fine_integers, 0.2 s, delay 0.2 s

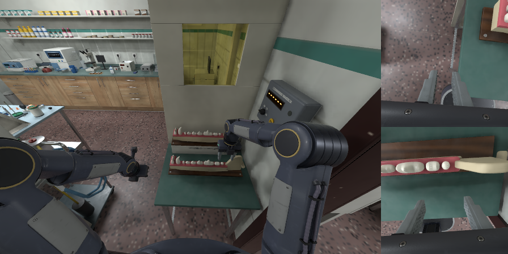R 512 -193 211, 0 0 -100, 0 -100 0, 60. L 427 260 172, 34 0 -94, 0 -100 0, 22. Base. Camera 59 1 789, 78 1 -62, 1 -100 0
51236,-19294,21091,-31366,49,19,6009,42694,26003,17207,-30932,-73,-5486,2213,0,0,0

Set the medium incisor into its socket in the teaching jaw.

50447,-25910,18298,-31362,-83,41,6009,42704,25995,17208,-30934,-77,-5487,2213,-1,-1,0
